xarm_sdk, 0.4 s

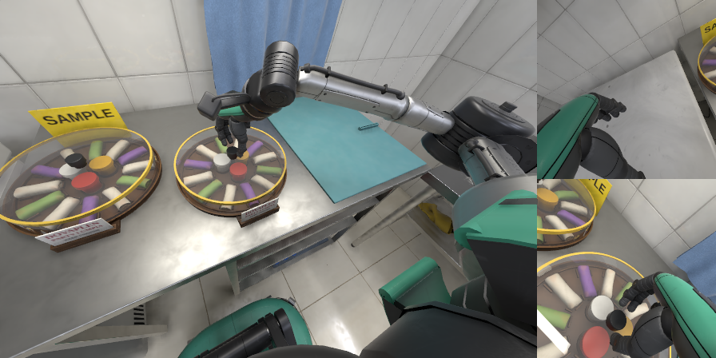R 508 -133 91, 0 0 -100, 96 27 0, 38, tips 15 20 124, 24 73 126, 6 73 125, -10 40 65, -21 39 58. L 337 480 299, 0 0 -100, -94 -33 0, 96, tips 15 12 123, 21 -106 124, 4 -106 125, -13 -107 122, -28 -104 102. Base. Head -26 38. Camera 180 -38 388, 53 -34 -77, -43 -90 11
right.set_servo_cartesian([507.6, -132.5, 91.2, 179.8, -0.2, 105.7])
right.set_gripper_position(338)
right.move_thumb(15.3, 19.9, 124.4)
right.move_index(23.7, 73.1, 125.8)
right.move_middle(6.1, 73.0, 125.2)
right.move_ring(-9.8, 40.2, 64.9)
right.move_little(-20.9, 38.5, 57.7)
left.set_servo_cartesian([337.4, 479.6, 298.9, -179.9, 0.0, -70.4])
left.set_gripper_position(850)
left.move_thumb(15.1, 12.0, 123.1)
left.move_index(21.1, -105.7, 124.2)
left.move_middle(4.0, -106.2, 125.3)
left.move_ring(-12.5, -106.9, 121.5)
left.move_little(-28.1, -104.4, 102.2)
base.move(0.0, 0.0, 0.0)
head.move(-26.0, 38.5)

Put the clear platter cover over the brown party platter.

right.set_servo_cartesian([477.9, -138.5, 166.7, 180.1, 0.2, 105.7])
right.set_gripper_position(372)
right.move_thumb(15.3, 16.9, 124.4)
right.move_index(23.7, 76.0, 125.8)
right.move_middle(6.1, 76.0, 125.2)
right.move_ring(-9.9, 40.5, 65.9)
right.move_little(-21.3, 39.5, 59.6)
left.set_servo_cartesian([337.3, 479.8, 298.9, -179.8, 0.0, -70.4])
base.move(0.0, 0.1, 0.0)
